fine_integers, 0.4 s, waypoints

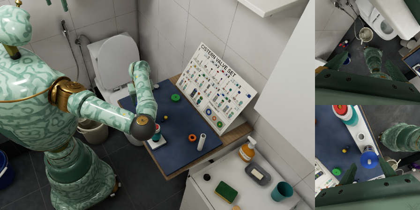R 297 -390 171, 0 -1 -100, -73 68 0, 66. L 478 246 392, 0 0 -100, 0 -100 0, 110. Base. Camera -319 -826 1115, 53 30 -79, 50 -87 1
29733,-39048,17098,12470,-28749,127,6613,47750,24586,39204,31400,14,49,11000,0,0,0

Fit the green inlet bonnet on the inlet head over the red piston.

35942,-41377,19120,18199,-25532,107,6613,47780,24598,39183,31411,15,1,11000,5,5,5
